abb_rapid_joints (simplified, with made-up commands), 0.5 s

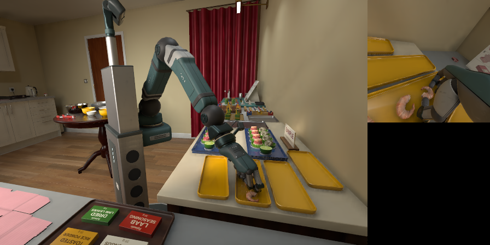R joints 90 36 102 3 24, 92 -624 0, 24 -8 -97, -31 -95 0, 17, tips 18 24 106, 18 68 107, 7 44 68. Torso joints 519. Base. Camera -321 -916 314, 53 82 -23, 83 -55 -4
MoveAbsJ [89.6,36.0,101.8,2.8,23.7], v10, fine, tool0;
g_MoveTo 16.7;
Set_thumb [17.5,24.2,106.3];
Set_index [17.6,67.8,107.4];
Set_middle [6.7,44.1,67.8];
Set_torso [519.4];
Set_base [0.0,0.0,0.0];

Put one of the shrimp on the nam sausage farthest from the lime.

MoveAbsJ [88.8,30.3,106.8,3.6,24.0], v80, fine, tool0;
g_MoveTo 13.6;
Set_thumb [16.5,24.9,106.1];
Set_index [17.4,64.4,106.5];
Set_middle [6.7,44.2,64.3];
Set_base [-0.3,0.0,0.0];
